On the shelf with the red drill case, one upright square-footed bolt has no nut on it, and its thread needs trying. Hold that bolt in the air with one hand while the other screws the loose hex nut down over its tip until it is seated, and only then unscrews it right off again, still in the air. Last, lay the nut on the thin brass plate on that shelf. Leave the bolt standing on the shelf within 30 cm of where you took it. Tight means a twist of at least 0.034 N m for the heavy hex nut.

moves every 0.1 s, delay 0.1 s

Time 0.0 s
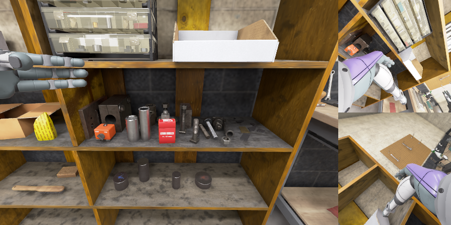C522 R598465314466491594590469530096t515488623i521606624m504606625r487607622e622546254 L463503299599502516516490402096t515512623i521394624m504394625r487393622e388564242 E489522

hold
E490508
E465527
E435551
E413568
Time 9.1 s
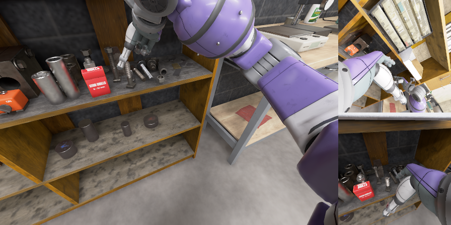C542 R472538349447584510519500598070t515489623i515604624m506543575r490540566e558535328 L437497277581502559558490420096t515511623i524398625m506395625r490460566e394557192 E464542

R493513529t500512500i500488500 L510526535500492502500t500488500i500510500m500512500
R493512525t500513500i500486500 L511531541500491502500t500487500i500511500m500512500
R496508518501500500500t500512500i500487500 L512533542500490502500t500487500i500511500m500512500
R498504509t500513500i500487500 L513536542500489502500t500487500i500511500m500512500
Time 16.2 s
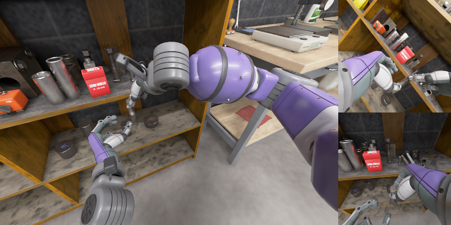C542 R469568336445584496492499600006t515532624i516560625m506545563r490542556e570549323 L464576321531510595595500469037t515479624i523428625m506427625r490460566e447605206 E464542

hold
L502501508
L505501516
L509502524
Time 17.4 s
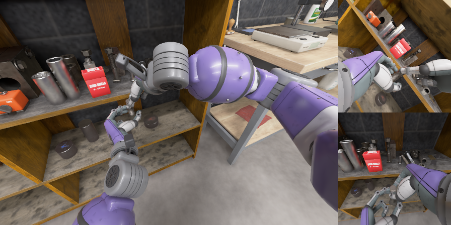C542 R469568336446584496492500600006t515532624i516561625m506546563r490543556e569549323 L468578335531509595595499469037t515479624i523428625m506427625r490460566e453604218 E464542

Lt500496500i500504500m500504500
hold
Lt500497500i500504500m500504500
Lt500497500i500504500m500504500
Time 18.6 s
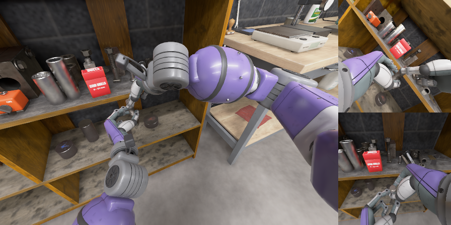C542 R469568336446584496492500600006t516532624i516561625m506546563r490543556e570549323 L468578335531509595595499469017t515470624i524438626m506439625r490460566e453604218 E464542

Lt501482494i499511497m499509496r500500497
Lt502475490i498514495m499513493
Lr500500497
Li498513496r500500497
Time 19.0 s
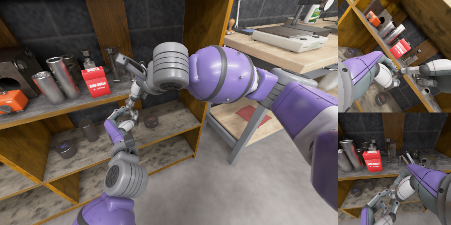C542 R469568336446584496492500600006t516533624i517561625m506546563r490543556e570549323 L468578335531509595595499469013t515468624i524440625m506439625r490460564e453604218 E464542

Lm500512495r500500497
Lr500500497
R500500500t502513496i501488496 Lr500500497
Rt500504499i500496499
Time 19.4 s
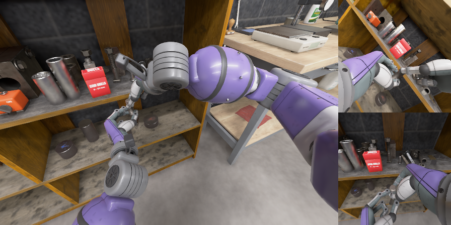C542 R469568336446584496492500600006t516533624i517561625m506546563r490543556e570549323 L468578335531509595595499469013t515467623i524440625m507439625r490460560e453604218 E464542

Rt500499500i500501500 Lt502477491r500499497
Rt500499500
Rt500499500i500502500
Rt500498500i500502500 Lt503477491r500499499
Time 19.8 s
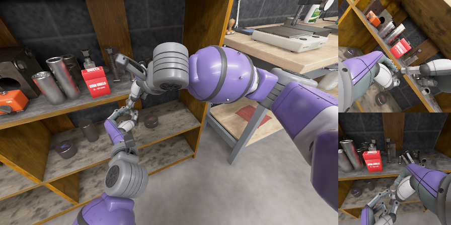C542 R469568336446584496492500600009t515531624i516563625m506546563r490543556e570549323 L468578335531509595595499469013t515467623i524440625m507439625r490459557e453604218 E464542

Rt500494500i500506500m500500502r500499501
Rt500488500i500511500m500498506r500499505
Rt500487500i499512500m500498507r500499505
Rt500491500m500499508r500499505
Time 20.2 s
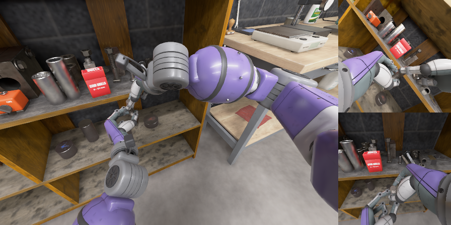C542 R469568336446584496492500600017t515525624i516569625m506545565r490542558e570549323 L468578335531509595595499469013t515467623i524440625m507439625r490458556e453604218 E464542

Rr500499505
Rm500500504r500499504
Rr500499503
hold
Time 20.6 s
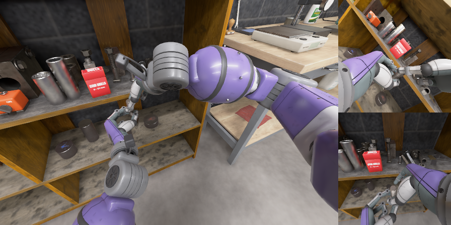C542 R469568336446584496492500600029t515516624i515577625m506544573r490541564e570549323 L468578335531509595595499469013t515467623i524440625m507439625r490458556e453604218 E464542

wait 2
R500499500
R500492500
R501484501500500499500
R505479506500499498500
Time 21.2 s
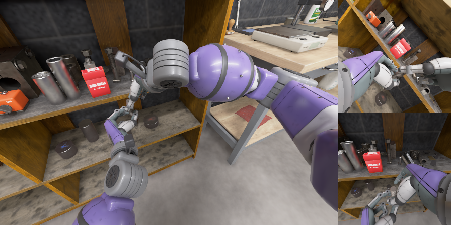C542 R469566336446584496492500600030t515515624i515577625m506543574r490540566e569548323 L468578335531509595595499469013t515467623i524440625m507439625r490458556e453604218 E464542

R511478514500499497500 L502501500500500501500
R520485525501498493500 L509511499499501503500
R526494532502497489500 L518522498499502506500t505477491m498513494r500499500
R524500531502497487500 L526532497498503509500e510505492
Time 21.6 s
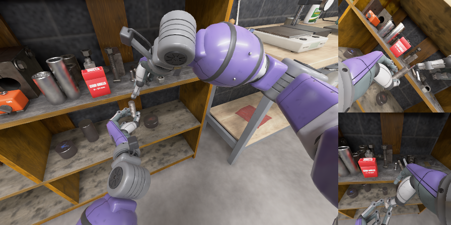C542 R475559343452588496490499599030t515515624i515577625m506543574r490540566e571544323 L471581335532511594595502468013t515467623i524440625m507439625r490458556e453604218 E464542

R520502526502497487500 L531537497498504510500e511504493
R517503523502497487500 L534541497498504511500e513504493
R516503521502497487500 L534540497498504511500e514503495
R515503521502497487500 L534541497497504511500e514502498
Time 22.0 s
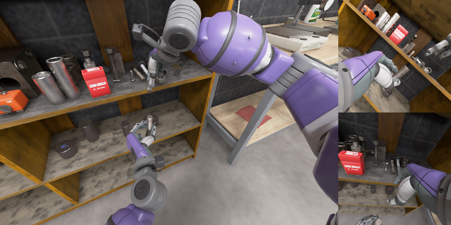C542 R484560354469595496485499599030t515515624i515577625m506543574r490540566e574540323 L484597334534518592592515463013t516468624i524440625m505440625r490457556e458606214 E464542

R515502520502497487500 L534540497497504510500e508500504
R516503521502497487500 L535542496497505511500e499496513
R514503523502498488500 L533540497498505511500e493492521
R510505530502498488500 L532538497498504510500t502476491i498513495m500511495e495490527
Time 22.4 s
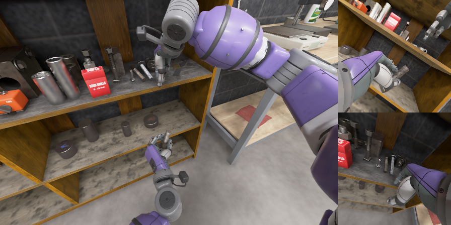C542 R491561363488599498481499598030t515515624i515577625m506543574r490540566e572539324 L498614332536527589586527457013t517468624i524440625m505440625r490457556e462606216 E464542

R504507537502497489500 L527533498498503509500e503491523
R495509541501498493500 L517521499498502506500e505495513
R487509539 L506508499
R486508530 L501501499
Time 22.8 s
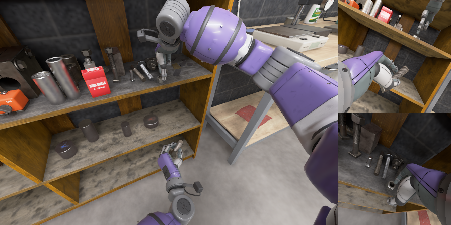C542 R491564378500600499478501598030t515515624i515577625m506543574r490540566e565538326 L507626332536533587581535453013t516468624i524441625m506440625r490457556e462602225 E464542

R490505520
R495502510
hold
hold
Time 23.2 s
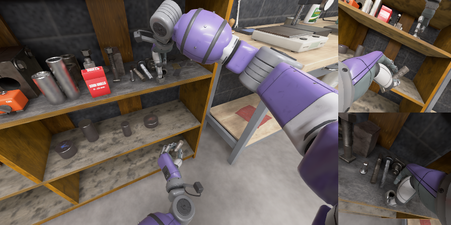C542 R488566385500600499478501598030t515515624i515577625m506543574r490540566e558539327 L507626331536533587581534453013t516468624i524441625m506440625r490457556e462602225 E464542

hold
hold
R503505498500498500500
R506511496500497500500
R505514497
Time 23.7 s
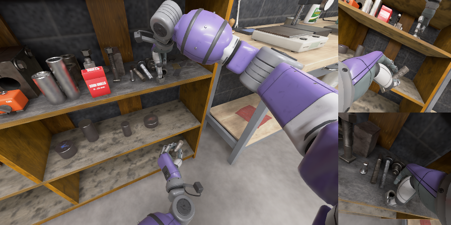C542 R488567385500600500477500597030t515515624i515577625m506543574r490540566e559539327 L507626331536533587581534453013t516468624i524441625m506440625r490457556e462602225 E464542

R502514498500499500500
R500509499
hold
hold
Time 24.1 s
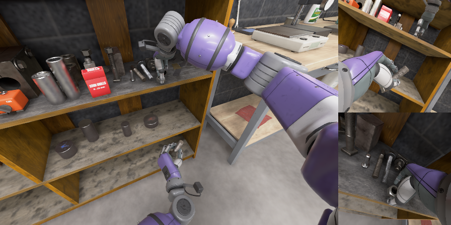C542 R490572384500600500475500597030t515515624i515577625m506543574r490540566e562541326 L507626331536533587581534453013t516468624i524441625m506440625r490457556e462602225 E464542

Rt500505500i500495500
hold
Rt500505500
Rt500504500i500495500
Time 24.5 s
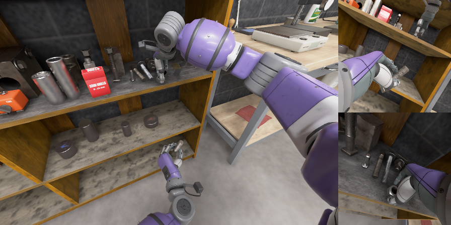C542 R490572384500600500475500597025t515519624i515575625m506543574r490540566e562541326 L507626331536533587581534453013t516468624i524441625m506440625r490457556e462602225 E464542

R500501500t500504500i500495500
Rt500504500i500495500
Rt500504500i500494500
Rt500504500i500494500
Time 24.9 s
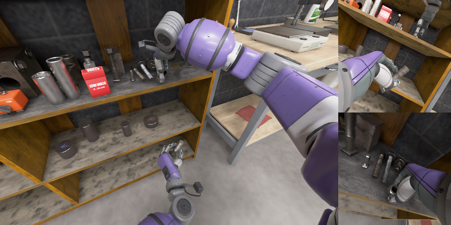C542 R490572384500600500475500597019t515523624i515572626m506543574r490540566e562541326 L507626331536533587581534453013t516468624i524441625m506440625r490457556e462602225 E464542

Rt499504500i500493500
Rt499501499i500497499
Rt500507498i501491497m500500499r500500499
Rt501513497i502485496m500500497r500500497
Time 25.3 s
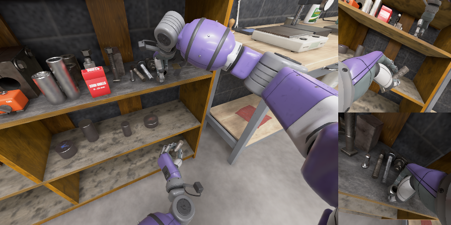C542 R490572384500600500475500597017t515525624i515570626m506543574r490540566e562541326 L507626331536533587581534453013t516468624i524441625m506440625r490457556e462602225 E464542

Rt502518495i503481495
Ri503482495m500500497r500500497
Rm500500497r500500497
Rt502516496m500500497
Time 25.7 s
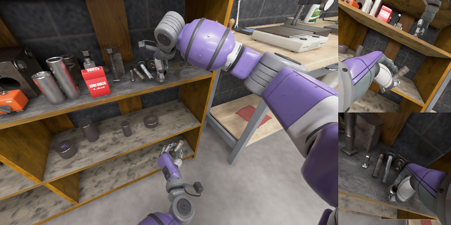C542 R490572384500600500475500597014t515526624i515568625m506544570r490540562e562541326 L507626331536533587581534453013t516468624i524441625m506440625r490457556e462602225 E464542

Rm500500497r500500497
hold
Rm500500497r500501497
R500500500
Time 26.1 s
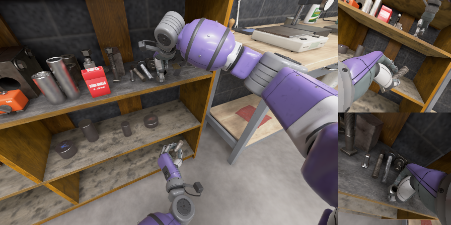C542 R490572384500600500475500597015t515526624i515568625m507544567r490540559e562541326 L507626331536533587581534453013t516468624i524441625m506440625r490457556e462602225 E464542

R500497500m500500497
R500493499m500501498r500501499
R500486499
R504484492500501500500
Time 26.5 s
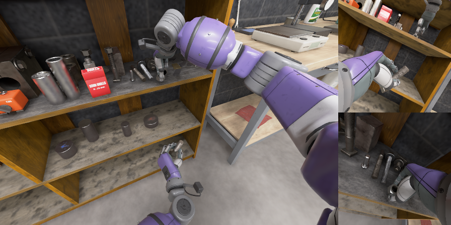C542 R490570384500600500475500597015t516526624i516568625m507544564r490542557e561540326 L507626331536533587581534453013t516468624i524441625m506440625r490457556e462602225 E464542

R510485478499504501500m500501499r500501499
R516492465498507502500
R520500457498510503500
R520510459497513504500
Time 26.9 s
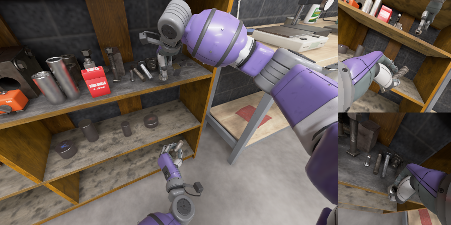C542 R494566374498600499482501598015t516526624i516568625m506545563r490543556e567539325 L507626331536533587581534453013t516468624i524441625m506440625r490457556e462602225 E464542

R516520468496516505500
R511527476495518506500
R509530479495518506500
R510530479496518506500
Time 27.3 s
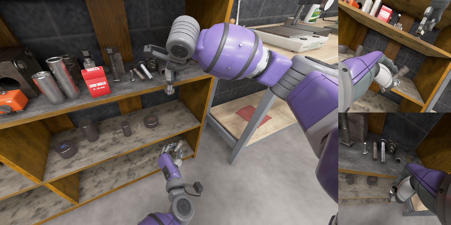C542 R500574362489599495504505600015t516526624i516568625m506545563r490543556e576541322 L507626331536533587581534453013t516468624i524441625m506440625r490457556e462602225 E464542

R509530479496518506500 Lt502476491i497513495
R509530480496518505500
R509529480496517505500
R509529480495517505500
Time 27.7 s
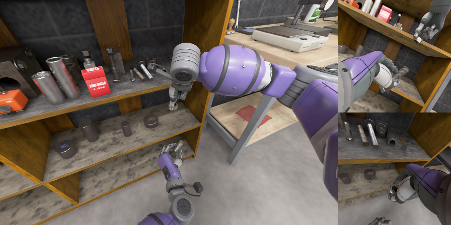C542 R504586353480598494528512595015t516526624i516568625m506545563r490543556e580545319 L507626331536533587581534453013t515468624i523441625m506440625r490457556e462602225 E464542

R509530480495518506500
R510530479496518506500
R512529477497517505500
R514526475497515505500
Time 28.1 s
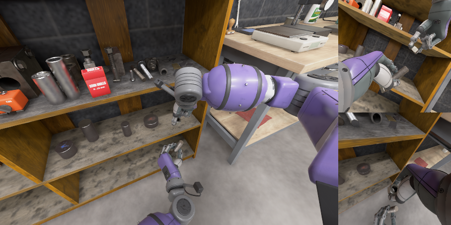C542 R507599345470595494550521584015t516526624i516568625m506545563r490543556e583548316 L507626331536533587581534453013t515468624i523441625m506440625r490457556e462602225 E464542

R516522475497512504500
R516517477497508503500
R513512482498505501500t503517495
R509508488499504501500
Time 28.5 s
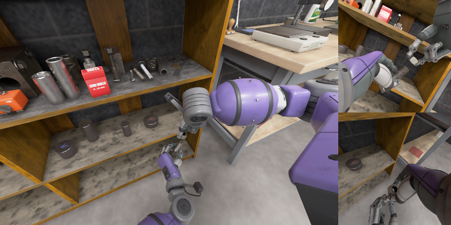C542 R513607335464593496561527575015t516526624i516568625m506545563r490543556e589549313 L507626331536533587581534453013t515468624i523441625m506440625r490457556e462602225 E464542

hold
hold
hold
R499502500
R498505500
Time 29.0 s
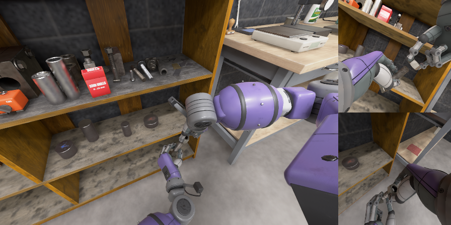C542 R515609333464593496563527573015t517526624i516568625m506545563r490543556e591549312 L507626331536533587581534453013t515468624i523441625m506440625r490457556e462602225 E464542

R497507500
R497507499
hold
R500502500e499498501
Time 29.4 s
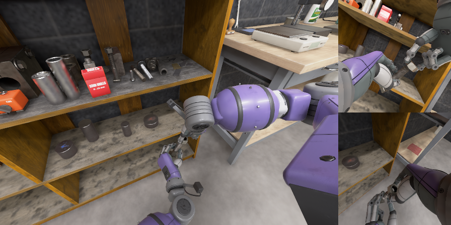C542 R514611333464593496562527573015t517526624i516568625m506545563r490543556e590550312 L507626331536533587581534453013t515468624i523441625m506440625r490457556e462602225 E464542

Re500496501
hold
R500499500t501516495
hold
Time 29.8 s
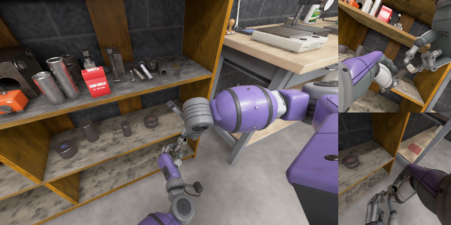C542 R514612333464593496562527573015t517526624i516568625m506545563r490543556e589550312 L507626331536533587581534453013t515468624i523441625m506440625r490457556e462602225 E464542

hold
R499500499
R498501498
R498502499 Lt501475491m500510496
R498502499
R499502500
